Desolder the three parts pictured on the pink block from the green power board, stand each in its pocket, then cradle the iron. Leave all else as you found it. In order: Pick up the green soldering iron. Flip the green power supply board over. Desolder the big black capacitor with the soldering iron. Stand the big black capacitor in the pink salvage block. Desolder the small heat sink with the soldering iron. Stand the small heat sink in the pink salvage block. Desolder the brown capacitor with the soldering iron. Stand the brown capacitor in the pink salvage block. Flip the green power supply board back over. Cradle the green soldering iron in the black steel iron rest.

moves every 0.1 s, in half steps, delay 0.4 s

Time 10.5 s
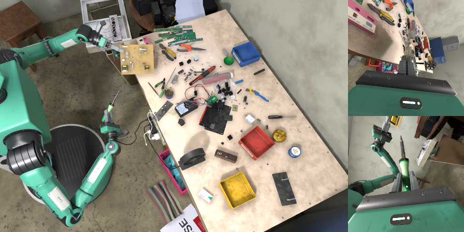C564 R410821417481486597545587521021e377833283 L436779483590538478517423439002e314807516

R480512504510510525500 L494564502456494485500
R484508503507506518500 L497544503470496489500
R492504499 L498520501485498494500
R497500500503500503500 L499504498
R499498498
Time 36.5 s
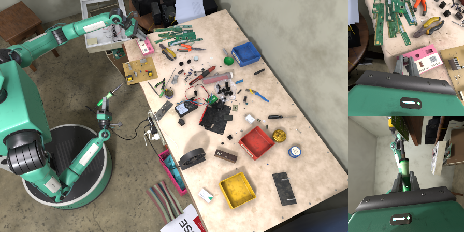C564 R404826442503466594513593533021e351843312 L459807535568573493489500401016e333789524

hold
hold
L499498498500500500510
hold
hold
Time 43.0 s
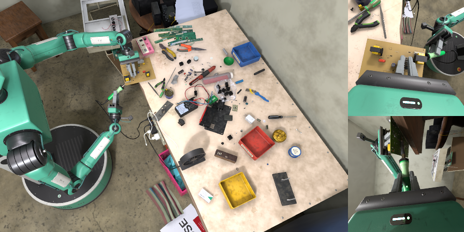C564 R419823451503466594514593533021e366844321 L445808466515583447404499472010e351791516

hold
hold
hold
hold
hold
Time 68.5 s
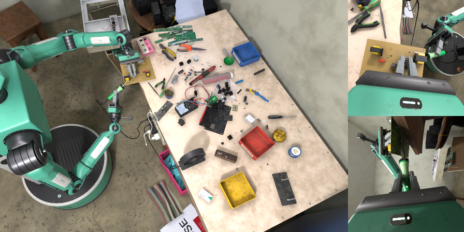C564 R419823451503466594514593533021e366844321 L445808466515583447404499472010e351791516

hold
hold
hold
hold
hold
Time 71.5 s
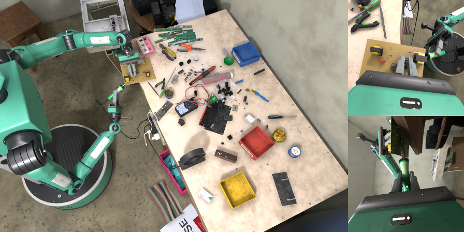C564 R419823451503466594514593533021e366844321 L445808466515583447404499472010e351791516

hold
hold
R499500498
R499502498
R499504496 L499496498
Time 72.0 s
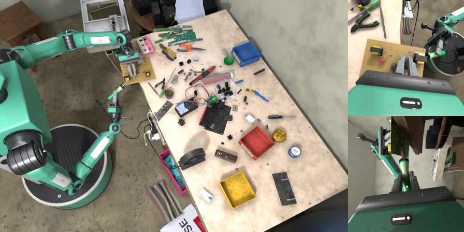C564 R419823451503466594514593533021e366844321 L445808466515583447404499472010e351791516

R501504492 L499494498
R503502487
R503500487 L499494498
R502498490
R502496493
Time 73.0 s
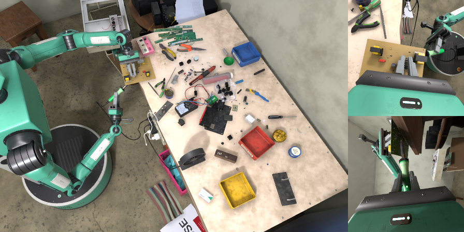C564 R420824448503466594514593533021e366844319 L445808466515583447404499472010e351790516

R499492498499502498500
R499492498
R500494497500500500500
R499494498
hold
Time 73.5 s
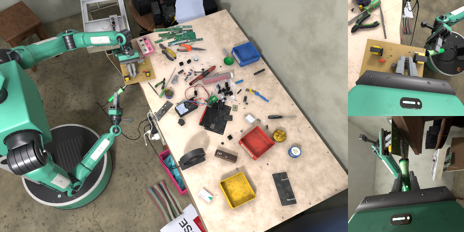C564 R420824448503466594514593533021e366844319 L445807466515583447404499472010e351790516

L499496498
hold
hold
hold
hold
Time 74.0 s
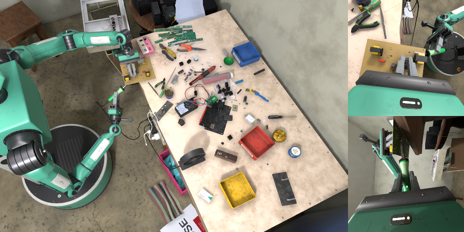C564 R420823448503467594514593533021e366844319 L445807466515583447404499472010e351790516

hold
hold
hold
hold
hold
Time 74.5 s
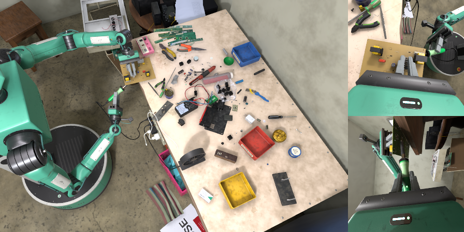C564 R420823448503467594514593533021e366844319 L445807466515583447404499472010e351790516

R500496500
hold
R500496500
hold
hold
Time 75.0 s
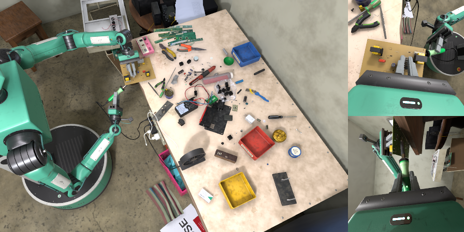C564 R420823448503467594514593533021e366844319 L445807466515583447404499472010e351790516

hold
hold
hold
hold
hold
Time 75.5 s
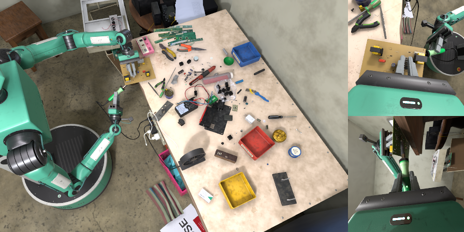C564 R420822448503467594514593533021e367844319 L445807466515583447404499472010e351790516

hold
hold
hold
hold
hold
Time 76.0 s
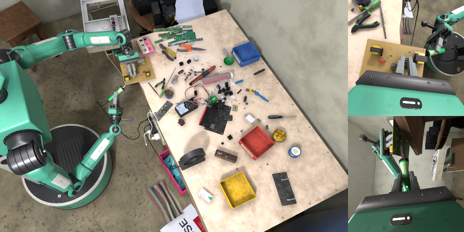C564 R420822448503467594514593533021e367844319 L445807466515583447404499472010e351790516

hold
hold
hold
hold
hold
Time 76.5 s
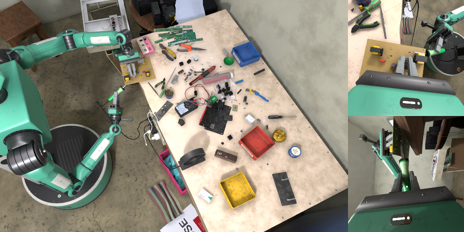C564 R420822448503467594514593533021e367844319 L445807466515583447404499472010e351790516

hold
hold
hold
hold
hold
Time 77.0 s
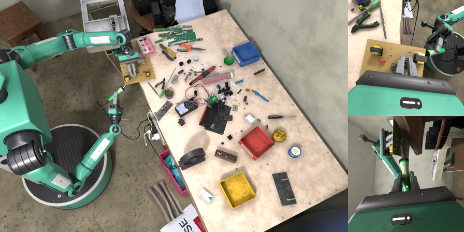C564 R420822448503467594514593533021e367844319 L445807466515583447404499472010e351790516

hold
hold
hold
hold
hold
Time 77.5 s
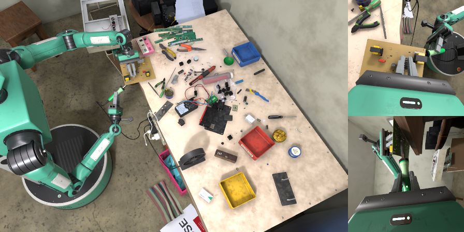C564 R420822448503467594514593533021e367844319 L445807466515583447404499472010e351790516

hold
hold
hold
hold
hold
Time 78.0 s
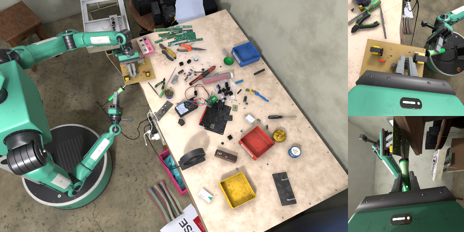C564 R420822448503467594514593533021e367844319 L445807466515583447404499472010e351790516

hold
hold
hold
hold
hold
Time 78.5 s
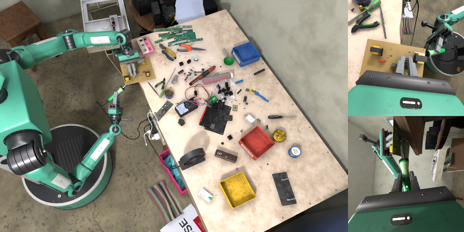C564 R420822448503467594514593533021e367844319 L445807466515583447404499472010e351790516

hold
hold
hold
hold
hold
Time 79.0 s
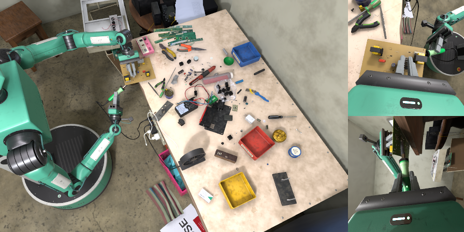C564 R420822448503467594514593533021e367844319 L445807466515583447404499472010e351790516

hold
hold
hold
hold
hold
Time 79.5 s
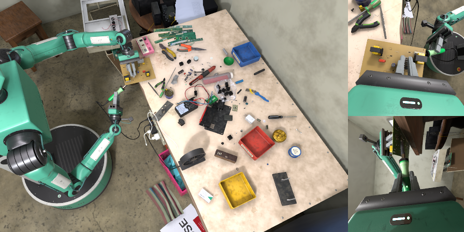C564 R420822448503467594514593533021e367844319 L445807466515583447404499472010e351790516

hold
hold
hold
hold
hold
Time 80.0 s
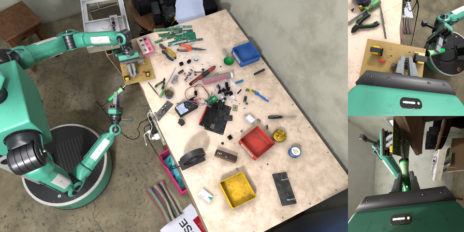C564 R420822448503467594514593533021e367844319 L445807466515583447404499472010e351790516

hold
hold
hold
hold
hold
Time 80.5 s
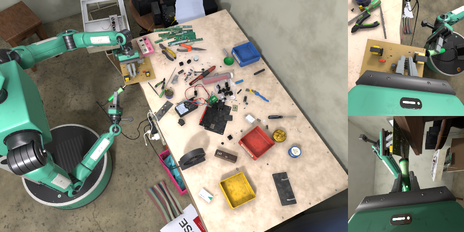C564 R420822448503467594514593533021e367844319 L445807466515583447404499472010e351790516

hold
hold
hold
hold
hold
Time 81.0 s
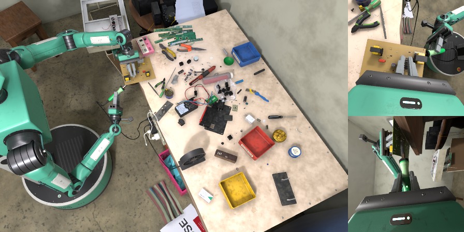C564 R420822448503467594514593533021e367844319 L445807466515583447404499472010e351790516

hold
hold
hold
hold
hold
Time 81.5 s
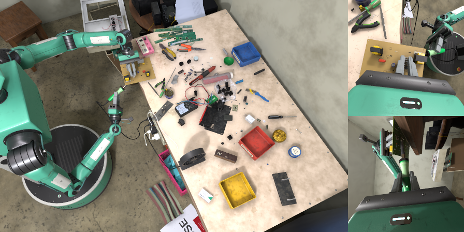C564 R420822448503467594514593533021e367844319 L445807466515583447404499472010e351790516

hold
hold
hold
hold
hold
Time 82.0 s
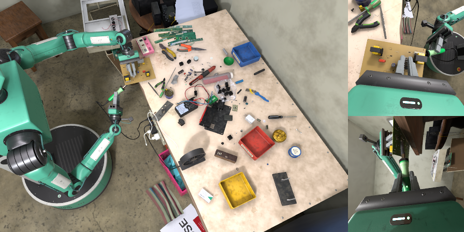C564 R420822448503467594514593533021e367844319 L445807466515583447404499472010e351790516

hold
hold
hold
hold
hold
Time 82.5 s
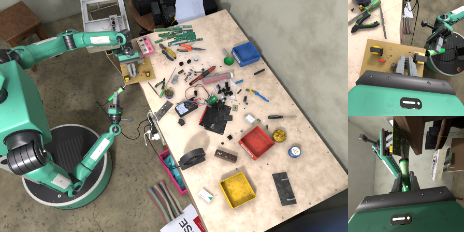C564 R420822448503467594514593533021e367844319 L445807466515583447404499472010e351790516

hold
hold
hold
hold
hold
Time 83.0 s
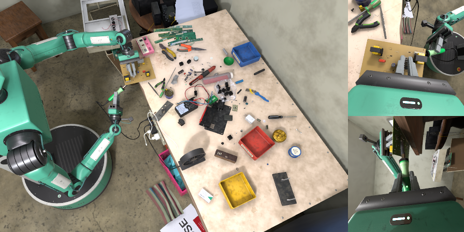C564 R420822448503467594514593533021e367844319 L445807466515583447404499472010e351790516

hold
hold
hold
R499498498
R499502498
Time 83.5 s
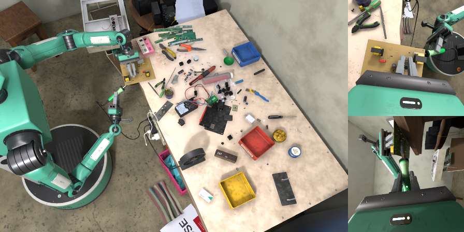C564 R420823448504467594514594532021e367844319 L445807466515583447404499472010e351790516

R497504497
R495506497 L499496498
R493506495 L499494498
R494506492 L499494498
R492504491 L499494498
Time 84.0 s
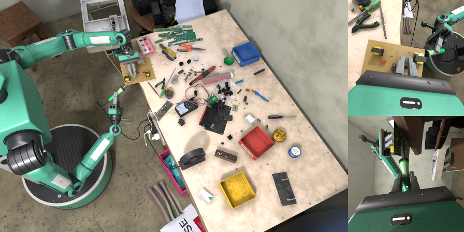C564 R420823448503467594514594532021e366844319 L445807466515583447404499472010e351790516

R491502492
L500496497
hold
L499498498
R499498498
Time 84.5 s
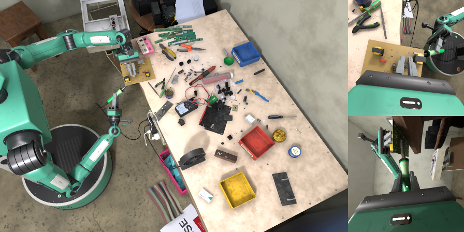C564 R418825447503467594514593533021e364844318 L445806466515583447404499472010e351790516

L499492498
R492498496 L499470498
R483498496 L500448503
R478498495 L508450522
R473498496 L515462547500496500500
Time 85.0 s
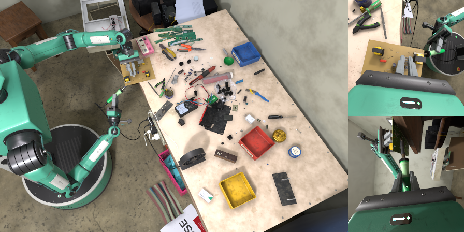C564 R418825447503467594514593533021e363844318 L445806466515583447404499472010e351790516

R471500496 L527482576500494500500
R466500494 L536494603500492500500
R466500494501498502500 L539500613500492500500
R466500494e472498495 L538500611500492497500
R469498494e473498496 L538500609500492497500
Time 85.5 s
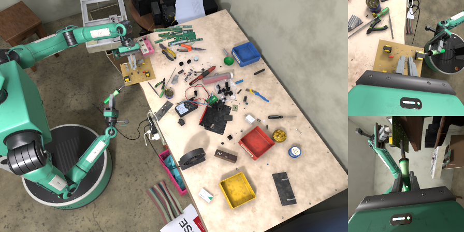C564 R412826446503467594515593533021e359844316 L449796477516583447405499470010e354783518

R472498495e478498495 L536502606502492499500
R478498495e483498496 L530504587502494499500
R482498494 L523506569502494499500
R485498494 L519506554
R487498497 L515508540
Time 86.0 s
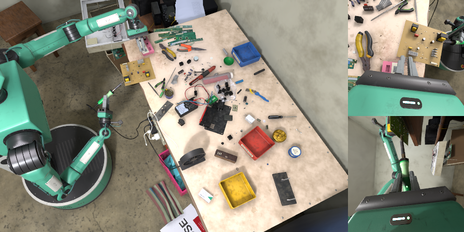C564 R404826445503466594514593533021e353843314 L459796505520583447407500464010e358776518

R493498498 L507506521503498500500
L501500504
hold
hold
hold
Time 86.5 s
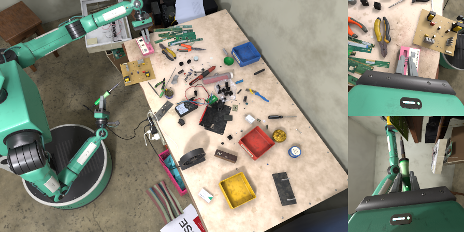C564 R400826444503466594514593533021e349843313 L464799522522583448408500461010e367767515

hold
hold
hold
hold
hold
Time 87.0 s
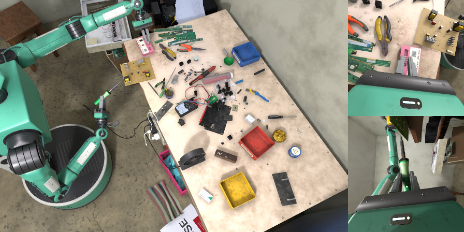C564 R400826444503466594514593533021e349843313 L464799522522583449408500460010e367767515

hold
hold
L507504481
L513510466499500498500
L513512463
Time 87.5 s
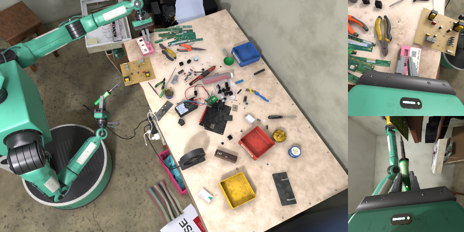C564 R400826444503466594514593533021e349843313 L464799522522583449408500460010e367767515

L510510471
L505512481
L501514492
L499510498
hold
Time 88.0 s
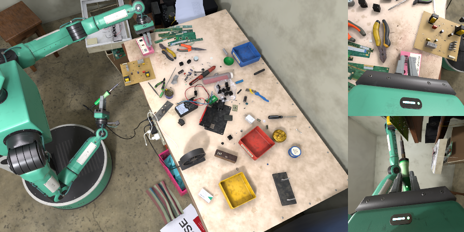C564 R400826444503466594514593533021e349843313 L467802515523583448408500460010e368770514

hold
hold
L497496497
hold
hold
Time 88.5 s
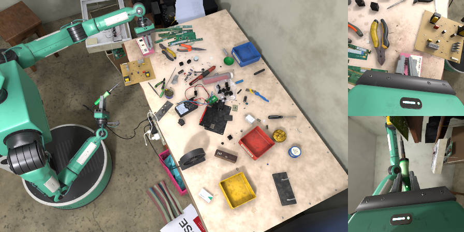C564 R400826444503466594514593533021e349843313 L468804515523582448408501460010e367771513

L500498497
L500502497
L499504498
L497506497
L497506497
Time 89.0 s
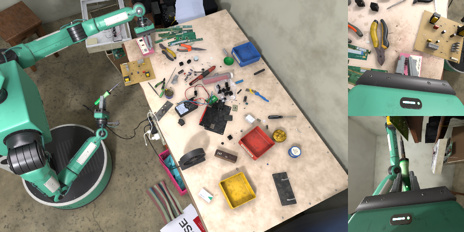C564 R400826444503466594514593533021e349843313 L468804515523582448408500460010e367771513

L499504498
L499504498
hold
hold
L499496498
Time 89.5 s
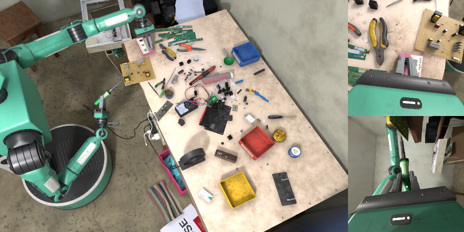C564 R400826444503466594514593533021e349843313 L467806515523582448408500460010e367772513

hold
hold
hold
hold
hold
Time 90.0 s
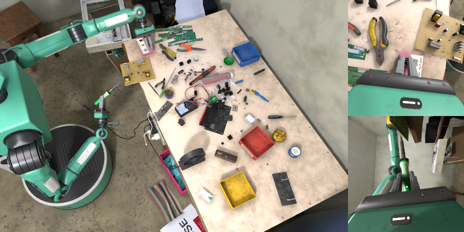C564 R400826444503466594514593533021e349843313 L468806515523582448408500460010e367772513

L499498496501500502510
hold
hold
L499498498
L497486503
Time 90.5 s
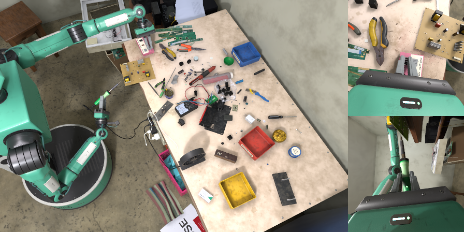C564 R400826444503466594514593533021e349843313 L468807515522583449408500460013e367772513

L494462508
L484450500500498500500
L471458475500492500500
L454472447500484500500
L441482422501478502500
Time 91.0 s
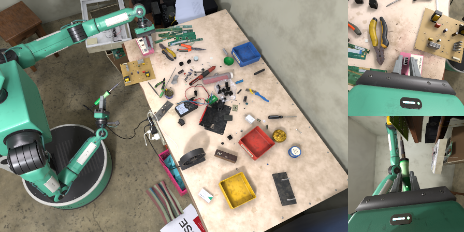C564 R400826444503466594514593533021e349843313 L467805515522583449408500460020e368772513

L432488408500476503503
L430490402500474503500
L431492404500474503500
L436492410500478503500e451526510
L446494423498480501500
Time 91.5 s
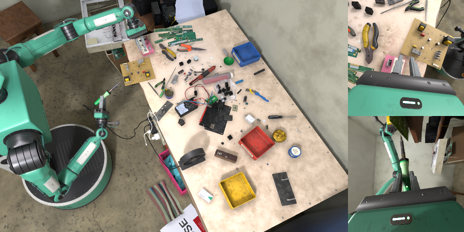C564 R400826444503466594514593533021e349843313 L454796500529584454416500446023e349779522

L461496444498486501500
L473496465500492503500
L489496483
L498498494500500500500
hold
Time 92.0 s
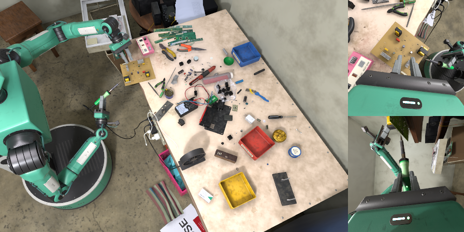C564 R400826444503466594514593533021e349843313 L438795479537584461429499430023e336784526

hold
R519498510 L508518491500500500497
R541500521 L514536483500500497495
R550500526 L519542479
R547500526 L516538482500498497500
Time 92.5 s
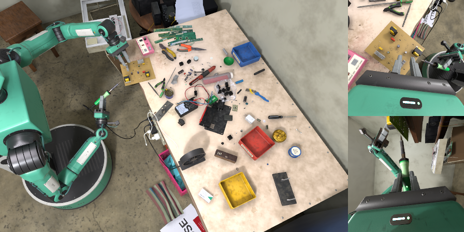C564 R400826444503466594514593533021e349843313 L437795477537585462430499429023e336784526

R541498521 L512532483
R532496517 L510524487
R526494515 L510518490
R519494513 L508516491
R508496506 L504510492
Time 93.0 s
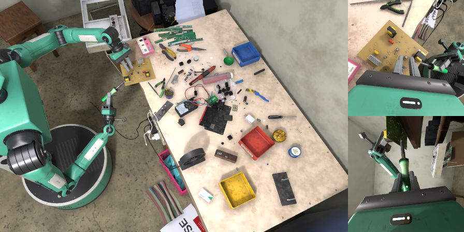C564 R412826451503466594514593533021e359844321 L441805473539584462430500428018e337789523

R503496500
hold
L499496498500500500490
R499498498
hold
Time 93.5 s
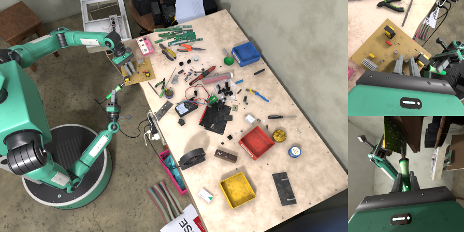C564 R416826454503466594513593533021e363844324 L443809471539584462430500428018e338791521

hold
L499498498500500500497
R499494498 L499496498
R499492498
R499492498 L500494497
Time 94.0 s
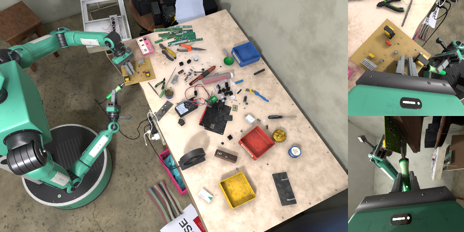C564 R416826454503466594514593533021e363844324 L443809471539584462430500428010e338791521

R499494498 L500492497
R500494497
hold
R499498498
hold
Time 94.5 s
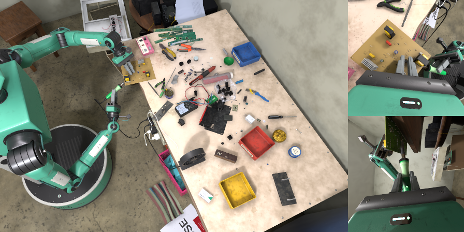C564 R416825454503466594514593533021e364844323 L443809471539584462430499428009e338791521

hold
hold
R499494498
R499490498502502499500
R500490500
